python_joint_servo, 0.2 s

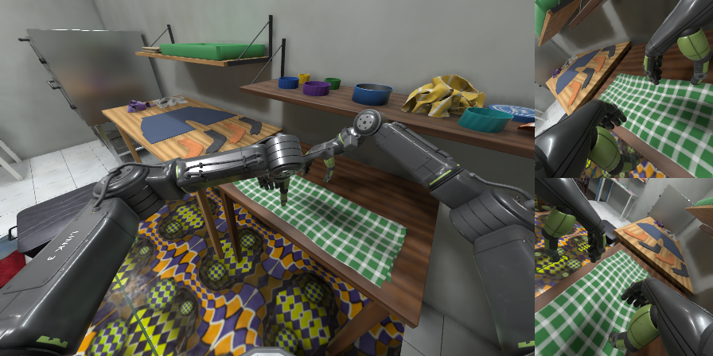R joints 83 37 -67 71 97 -74 -23, 589 -164 873, -8 5 -100, 56 83 0, 59, tips 15 10 124, 21 84 125, 4 84 125, -13 85 122, -28 87 110. L joints 88 10 -78 97 52 -102 96, 501 -36 873, 1 -9 -100, -96 -27 1, 60, tips 15 -9 124, 21 -84 125, 4 -85 126, -13 -85 122, -28 -87 109. Torso joints 259. Base. Head 0 38. Camera 108 -3 1240, 79 0 -62, 0 -100 0
right.servo_j([1.446, 0.642, -1.166, 1.231, 1.698, -1.289, -0.409])
right.gripper.move(0.059)
right.move_thumb(0.015, 0.010, 0.124)
right.move_index(0.021, 0.084, 0.125)
right.move_middle(0.004, 0.084, 0.125)
right.move_ring(-0.013, 0.085, 0.122)
right.move_little(-0.028, 0.087, 0.110)
left.servo_j([1.534, 0.173, -1.365, 1.687, 0.905, -1.787, 1.670])
left.gripper.move(0.060)
left.move_thumb(0.015, -0.009, 0.124)
left.move_index(0.021, -0.084, 0.125)
left.move_middle(0.004, -0.085, 0.126)
left.move_ring(-0.013, -0.085, 0.122)
left.move_little(-0.028, -0.087, 0.109)
torso.move(0.259)
base.move(0.000, 0.000, 0.000)
head.move(0.002, 0.664)

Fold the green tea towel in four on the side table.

right.servo_j([1.446, 0.642, -1.166, 1.234, 1.697, -1.288, -0.406])
right.move_little(-0.027, 0.087, 0.110)
left.servo_j([1.534, 0.175, -1.364, 1.690, 0.905, -1.787, 1.670])
left.gripper.move(0.061)
base.move(-0.006, -0.030, 0.079)
head.move(0.002, 0.662)
